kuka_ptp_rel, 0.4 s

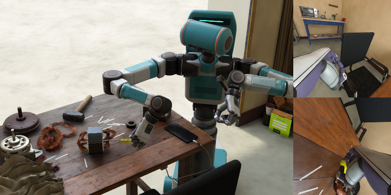R joints 104 48 -87 108 54 -109 16, 575 -296 49, -21 -78 -59, 85 15 -50, 0, tips 18 37 103, 18 65 105, 7 33 70, -8 29 64, -17 31 56. L joints 111 50 -80 134 50 -84 135, 560 72 171, 40 -58 -71, -82 -57 1, 0, tips 17 -40 103, 20 -52 102, 7 -33 78, -8 -30 71, -17 -31 63. Torso joints 172. Camera 2106 50 1145, -86 -16 -49, -18 98 0

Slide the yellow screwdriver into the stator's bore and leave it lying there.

R: PTP_REL {A1 0.11, A2 0.14, A3 0.08, A4 0.01, A5 0.07, A6 -0.03, A7 -0.17}
L: GRIP(0.5)
